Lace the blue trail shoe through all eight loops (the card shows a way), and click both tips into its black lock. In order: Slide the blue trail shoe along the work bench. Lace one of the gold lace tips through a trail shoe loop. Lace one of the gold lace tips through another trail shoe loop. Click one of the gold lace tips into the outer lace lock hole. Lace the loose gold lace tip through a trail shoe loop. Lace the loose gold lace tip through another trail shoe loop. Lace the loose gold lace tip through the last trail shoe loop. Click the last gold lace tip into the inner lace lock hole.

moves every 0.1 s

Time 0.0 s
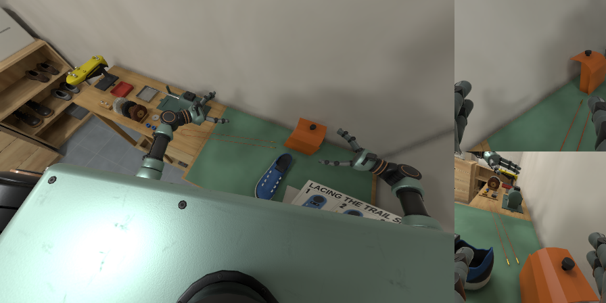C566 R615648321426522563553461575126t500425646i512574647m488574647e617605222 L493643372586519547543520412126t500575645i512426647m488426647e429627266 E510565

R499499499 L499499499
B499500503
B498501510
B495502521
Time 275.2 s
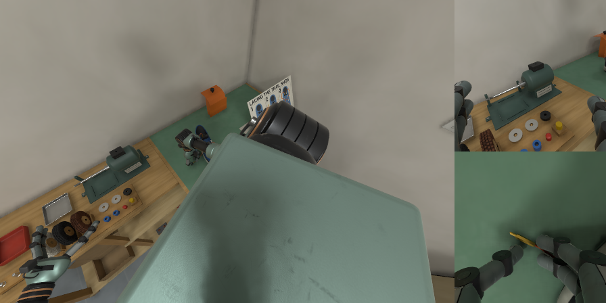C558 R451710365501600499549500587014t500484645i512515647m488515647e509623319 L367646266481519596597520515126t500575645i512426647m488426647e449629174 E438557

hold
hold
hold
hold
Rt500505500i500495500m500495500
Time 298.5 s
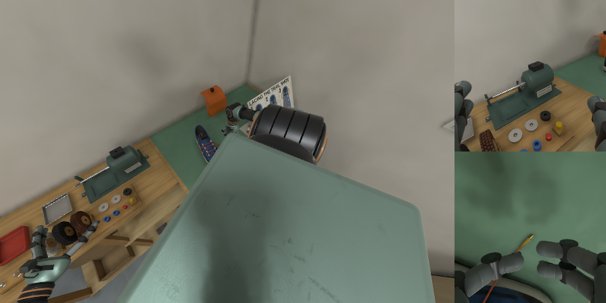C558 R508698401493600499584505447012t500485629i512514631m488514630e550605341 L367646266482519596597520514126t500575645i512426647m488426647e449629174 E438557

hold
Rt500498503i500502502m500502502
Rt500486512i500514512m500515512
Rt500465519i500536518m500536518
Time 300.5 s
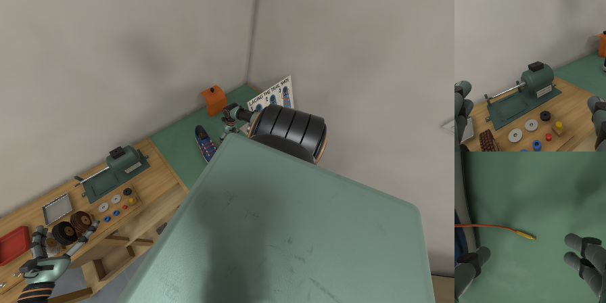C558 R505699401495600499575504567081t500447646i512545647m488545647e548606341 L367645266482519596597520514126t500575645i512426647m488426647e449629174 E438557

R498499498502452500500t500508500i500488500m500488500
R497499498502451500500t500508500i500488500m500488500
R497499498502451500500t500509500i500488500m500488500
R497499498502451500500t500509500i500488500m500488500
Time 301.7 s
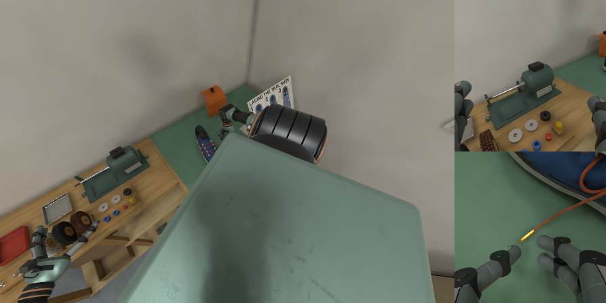C558 R502699400499600500406499533017t500480645i512515647m488515647e545608340 L367645266482519596597520514126t500575645i512426647m488426647e449629174 E438557

R497498499501451500500t500504499i500497499m500497499
R497499498501452500500t500510497i500494498m500494498
R497499498501451499500t500501500i500499500m500499500
R497499498500451499500t500500501i500502501m500502501
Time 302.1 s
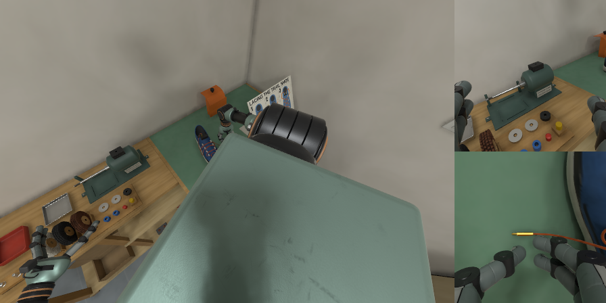C558 R500699399499600500406500465009t500486644i512511646m488511646e543609340 L367645266482519596597520514126t500575645i512426647m488426647e449629174 E438557

R498498499500451499500i500504501
R498498499500461499500t500499501
R499499498501480500500
R500499498500495500500m500501500
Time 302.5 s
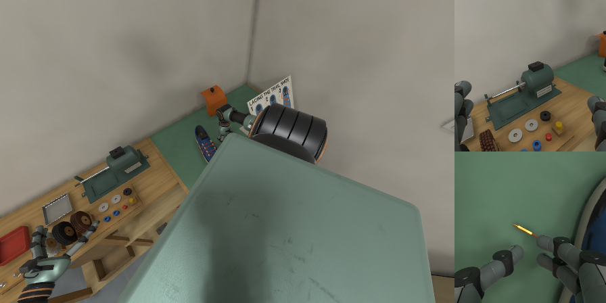C558 R500699399500600500430500429013t500484646i512515646m488514647e542609340 L367646266482519596597520514126t500575645i512426647m488426647e449629174 E438557

hold
R500498499500500500500
R501508500
R502526502
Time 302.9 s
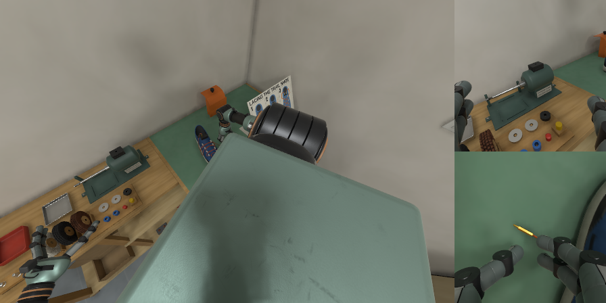C558 R500702400500600500430500429014t500484646i512515646m488515647e541610340 L367645266482519596597520514126t500575645i512426647m488426647e449629174 E438557

R502533501500499500500
R500523499
R500510499
hold
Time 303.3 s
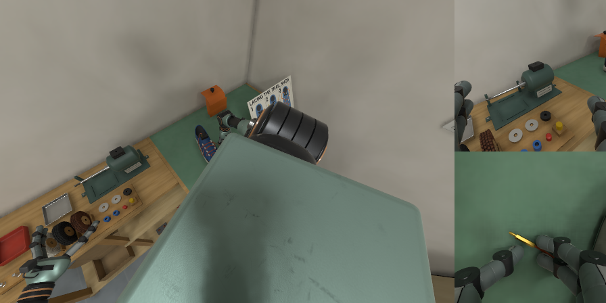C558 R500710400500600500431500428014t500484645i512515646m488515647e532612339 L367646266482519596597520515126t500575645i512426647m488426647e449629174 E438557

hold
hold
hold
Rt500505500i500495500m500495500
hold
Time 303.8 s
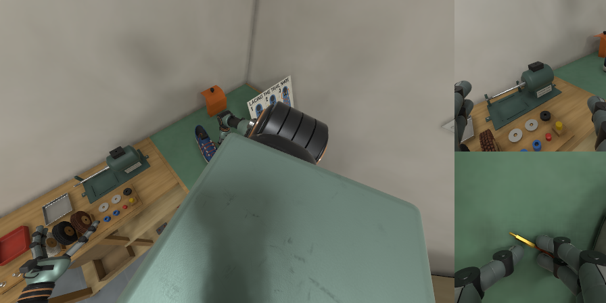C558 R500710400500600500431500428013t500485645i512514646m488514647e532612339 L367646266482519596597520514126t500575645i512426647m488426647e449629174 E438557

Rm500495500
Rt500505500i500495500m500495500
Rt500505500i500495500m500495500
Rt500505500i500495500m500495500
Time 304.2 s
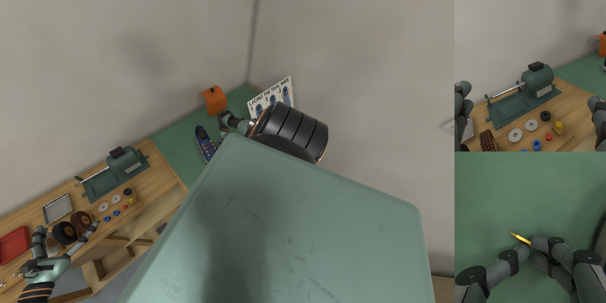C558 R500710400500600500431500428000t500491645i512508647m488508647e532612339 L367645266482519596597520514126t500575645i512426647m488426647e449629174 E438557

Rt500503499i500497499m500497499
Rt500511495i500492496m500492496
Rt500518490i500486493m500486493
Rt500519490i500485493m500485493
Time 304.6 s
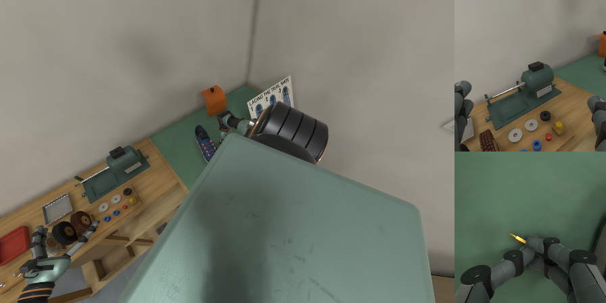C558 R500710400500600500431500428000t500497643i512504645m488504645e532612339 L367645266482519596597520514126t500575645i512426647m488426647e449629174 E438557

R501499499t500516491
hold
Rm500488494
hold
hold
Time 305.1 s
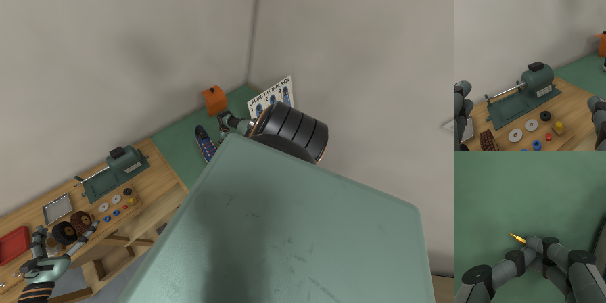C558 R500710400500600500431500428000t500498643i512503645m488502645e532612339 L367645266482519596597520514126t500575645i512426647m488426647e449629174 E438557

R501485499
R501474499
R501477499
hold
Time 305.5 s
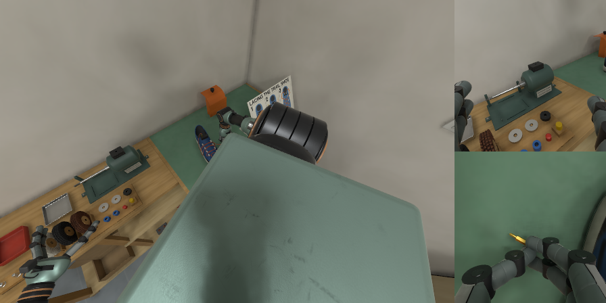C558 R500704400501600500431501428000t500498643i512503645m488502645e539611339 L367645266482519596597520514126t500575645i512426647m488426647e449629173 E438557

hold
hold
hold
hold
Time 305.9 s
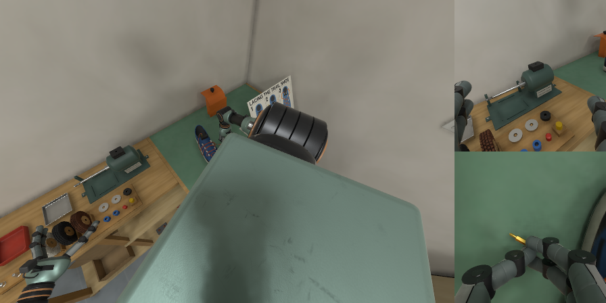C558 R500704400500600500431500428000t500498643i512503645m488502645e539611339 L367646266482519596597520514126t500575645i512426647m488426647e449629174 E438557

hold
R503480509505495495500
R505461518510491490500
R505450522513489487500
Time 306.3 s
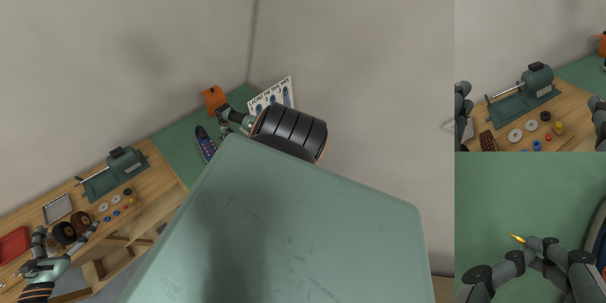C558 R501696404507600507436510424000t500498643i512503645m488502645e541609340 L367645266482519596597520514126t500575645i512426647m488426647e449629173 E438557

R505449520513490487500
R503446519515490487500
R502443516516491487500
R500442512517492488500
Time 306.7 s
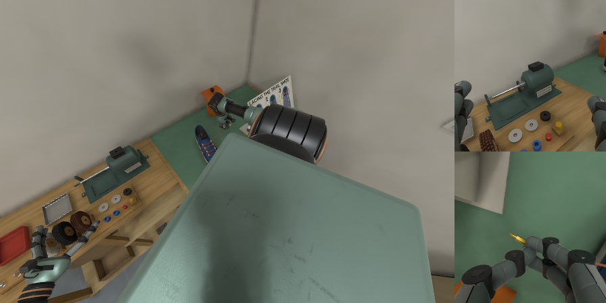C558 R503675412522593528451536421000t500498643i512503645m488502645e548603343 L367645266482519596597520514126t500575645i512426647m488426647e449629173 E438557

R499440510518493489500
R498440506519494489500
R496439502519494490500
R495437497520494492500
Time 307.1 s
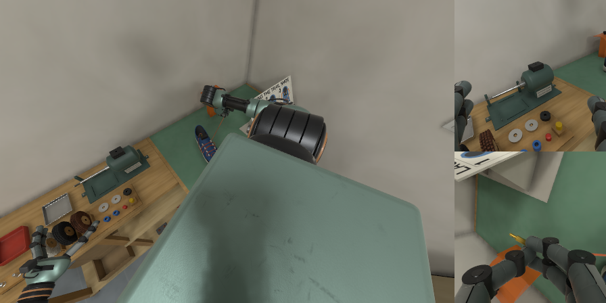C558 R502650416532578554466563430000t500498643i512503645m488502645e553597346 L367645266482519596597520514126t500575645i512426647m488426647e449629174 E438557

R494441494519495494500
R496462494513497496500
R499485497
hold
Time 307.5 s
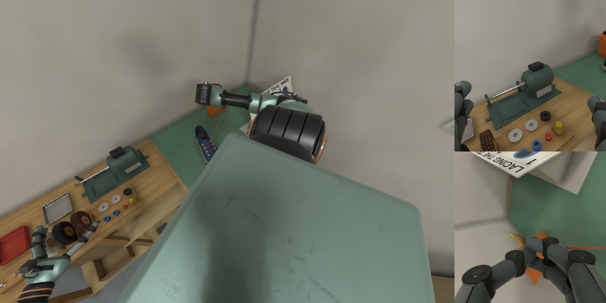C558 R500633415533565569473576441000t500498643i512503645m488502645e556592349 L367645266482519596597520514126t500575645i512426647m488426647e449629174 E438557

hold
hold
hold
R502499498
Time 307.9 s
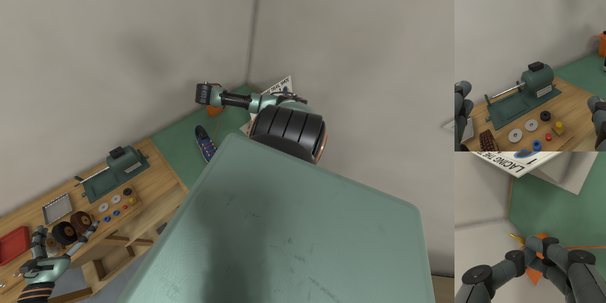C558 R500634415533565569473576441000t500498643i512503645m488502645e555593348 L367645266482519596597520514126t500575645i512426647m488426647e449629174 E438557

hold
hold
hold
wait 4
R515499502513511509500
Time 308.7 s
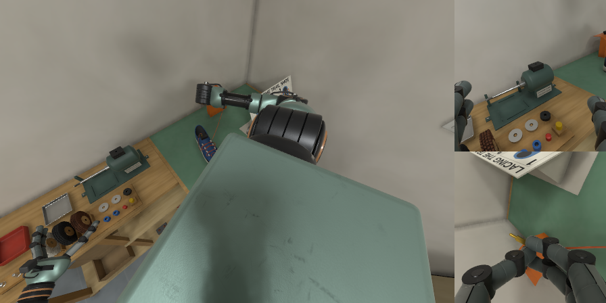C558 R500634415533565569473576441000t500498643i512503645m488502645e556592348 L367645266482519596597520514126t500575645i512426647m488426647e449629174 E438557

R529500505525522519500
R533499506531524525500
R530497505532521526500
R524496504530516526500
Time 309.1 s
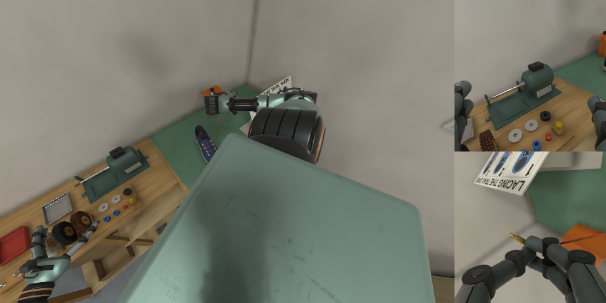C558 R512633418539546580438577486000t500498643i512503645m488502645e562587347 L367645266482519596597521514126t500575645i512426647m488426647e448629174 E438557

R519496503528511527500
R515496501526507528500
R512496500524504527500
R509496499521502527500
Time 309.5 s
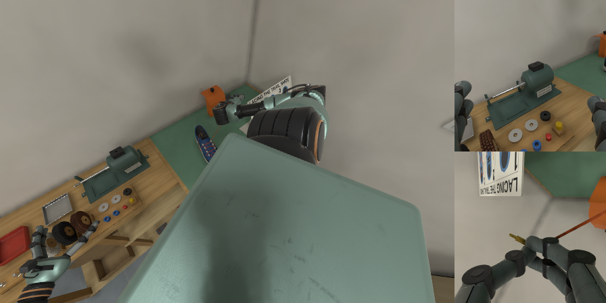C558 R518632420534528590414547518000t500498643i512503645m488502645e568583347 L367646266482519596597520514126t500575645i512426647m488426647e449629174 E438557

R507497498518500526500
R504498498516497526500
R501499497513495525500
R499500496511494524500
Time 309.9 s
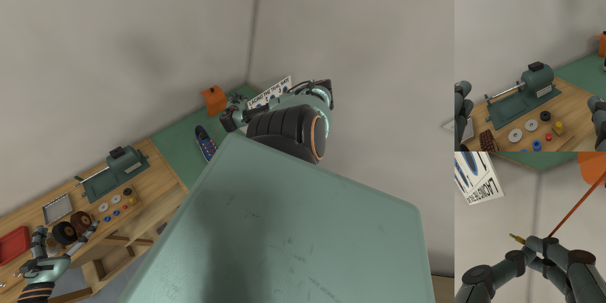C558 R519631420523517596403509522000t500498643i512503645m488502645e570578347 L367645266482519596597520514126t500575645i512426647m488426647e449629174 E438557

R498501495509494524500
R497503494506493523500
R496503493505492521500
R495504493503492520500
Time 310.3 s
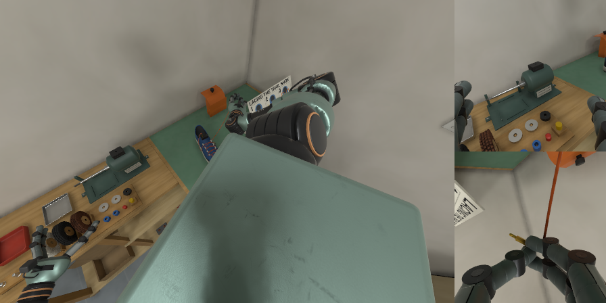C558 R517633418509512599404476512000t500498643i512503645m488502645e572575347 L367645266482519596597520514126t500575645i512426647m488426647e448629174 E438557

R495506492501493519500
R493506492499492518500
R494507492498492516500
R493507491497492515500
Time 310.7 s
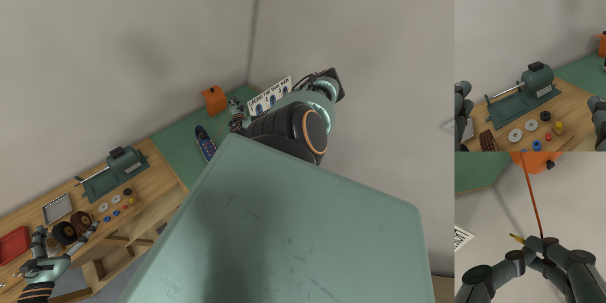C558 R514636415495513599412452502000t500498643i512503645m488502645e572572348 L367645266482519596597520514126t500575645i512426647m488426647e448629174 E438557

R493508491496493514500
R493508491496493512500
R493508491495494511500
R493509490494494510500
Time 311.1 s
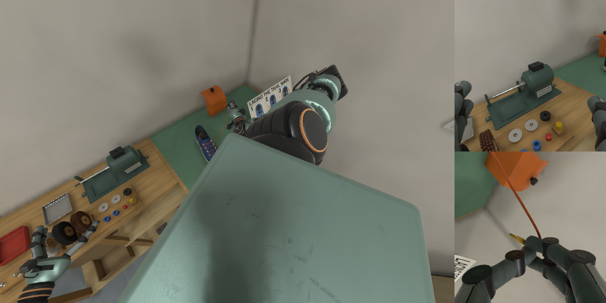C558 R511640412483516597423437497000t500498643i512503645m488502645e573570348 L367645266482519596597520514126t500575645i512426647m488426647e448629174 E438557

R493510489494494509500
R493510489494494508500
R494510490493494508500
R493510490492494507500
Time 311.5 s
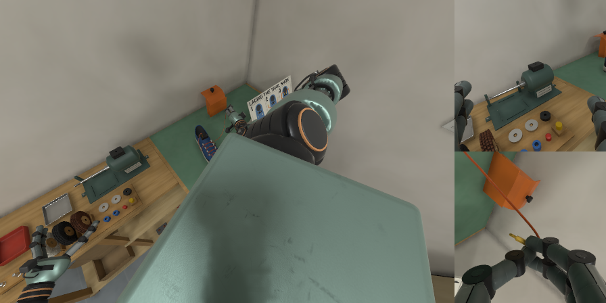C558 R507644408472522594432427497000t500498643i512503645m488502645e573570347 L367645266482519596597520514126t500575645i512426647m488426647e448629174 E438557

R493510490492494506500
R493510489493494505500
R493510489493495504500
R494510488493495503500
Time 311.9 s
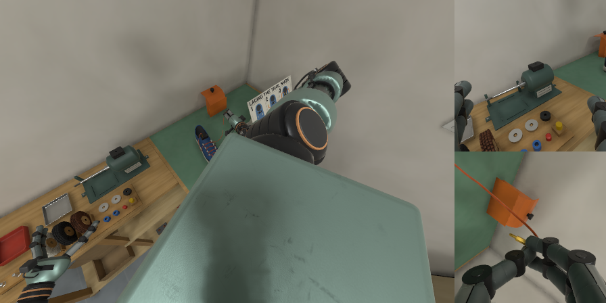C558 R504649404463529588437422500000t500498643i512503645m488502645e573569348 L367646266482519596597520514126t500575645i512426647m488426647e449629174 E438557

R494509488493495502500
R494509489493495502500
R493510489492495502500
R494510489493495501500
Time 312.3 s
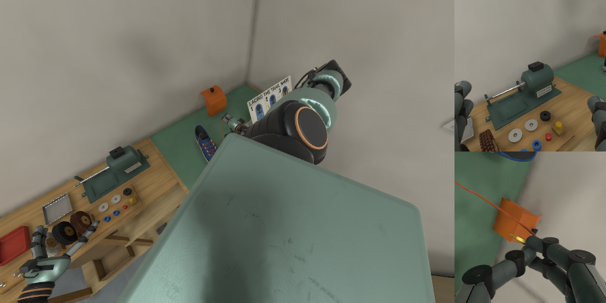C558 R501654400456537582440420504000t500498643i512503645m488502645e573568349 L367645266482519596597520514126t500575645i512426647m488426647e448629174 E438557

R494509488493495500500
R494509488493495500500
R494509488493495500500
R495509488494495500500
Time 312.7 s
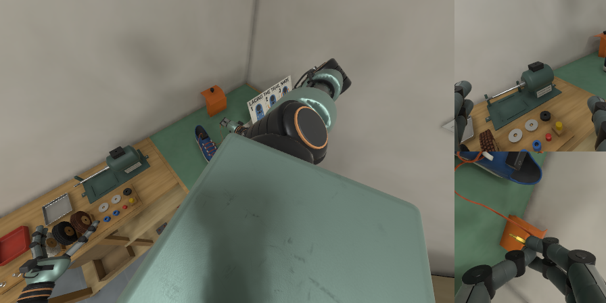C558 R498658395451545575440421508000t500498643i512503645m488502645e573567349 L367645266482519596597520514126t500575645i512426647m488426647e448629174 E438557

R494508487494495500500
R494508487494495500500
R495508487493495499500
R495508487493494499500
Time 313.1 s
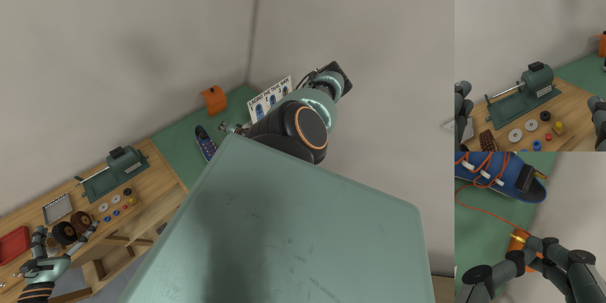C558 R496662391446551567439422510000t500498643i512503645m488502645e573568348 L367645266482519596597520514126t500575645i512426647m488426647e448629174 E438557

R494508487494494499500
R495507489495495498500
R495506490496496498500
R496503493
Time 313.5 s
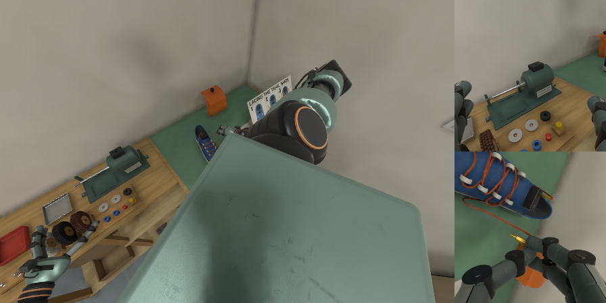C558 R493666386443557559436424512000t500498643i512503645m488502645e574568348 L367645266482519596597520514126t500575645i512426647m488426647e448629174 E438557

hold
hold
hold
hold
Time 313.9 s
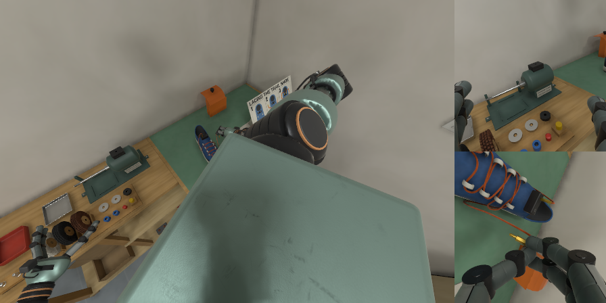C558 R493666386442557558436424512000t500498643i512503645m488502645e575570347 L367646266482519596597520514126t500575645i512426647m488426647e448629174 E438557

hold
hold
hold
hold
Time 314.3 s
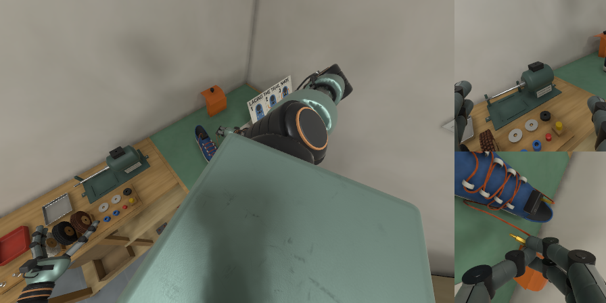C558 R493666386443557558436424512000t500498643i512503645m488502645e575570347 L367645266482519596597520514126t500575645i512426647m488426647e448629174 E438557

R492501498502499499500
R482502497503498498500
R468501493504496499500
R460499489504494500500
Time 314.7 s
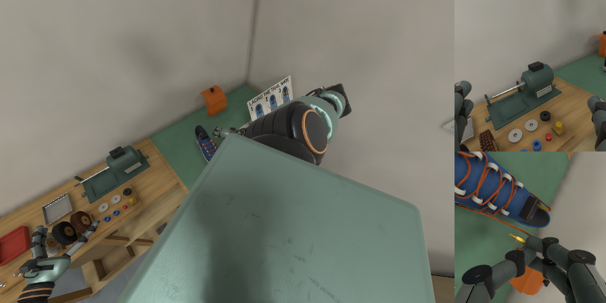C558 R486667385442557559434425508000t500498643i512503645m488502645e578582338 L367645266482519596597520514126t500575645i512426647m488426647e448629174 E438557

R469499491502495501500
hold
R499499499
hold
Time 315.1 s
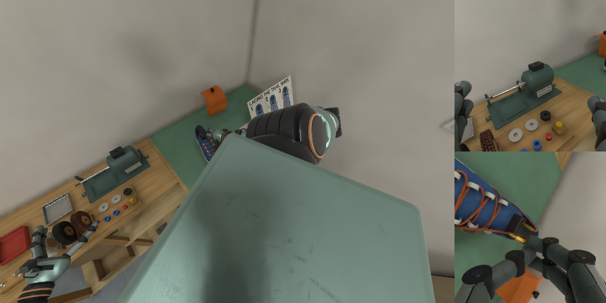C558 R478667383439555557435424504000t500498643i512503645m488502645e578592332 L367646266482519596597520514126t500575645i512426647m488426647e449629174 E438557

R502498502502500501500t500519488i500484491m500485492
R504493516509504505500t500524484i500480488m500481489
R506487531516508509500t500525482i500479487m500480488
R507485535519509512500
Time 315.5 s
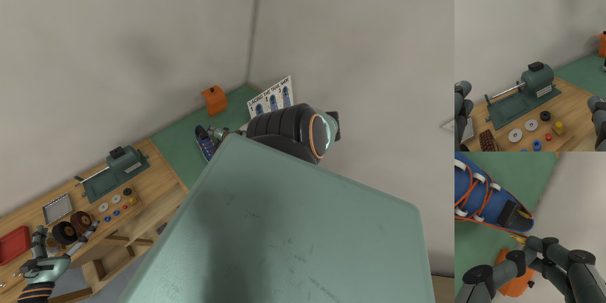C558 R479665390439545566439421498000t500499643i512503645m488501644e577595329 L367645266482519596597520514126t500575645i512426647m488426647e448629174 E438557

R506486530519507512500t500524483
R504489520517504512500
R501491512516501510500
R499495506514499509500
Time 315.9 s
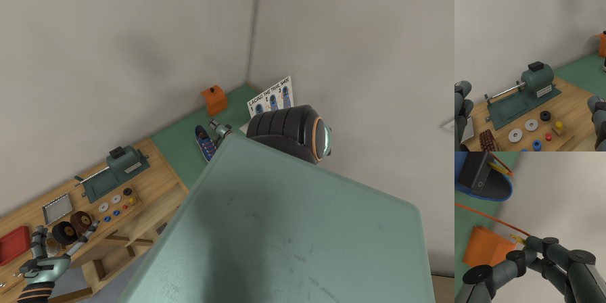C558 R481660400439518577452414482000t500499643i512503645m488501644e573605322 L367645266482519596597520514126t500575645i512426647m488426647e448629174 E438557

R497498501512498508500
R495502497509497506500
R494506494508495505500
R493510492506494504500
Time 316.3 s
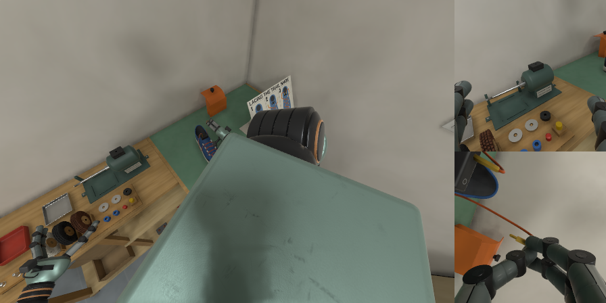C558 R479661400435501576461414468000t500499643i512503645m488501644e568612317 L367645266482519596597520514126t500575645i512426647m488426647e448629174 E438557

R493512491505495503500
R493513492503495502500
R494515492502495501500
R495517492501496501500
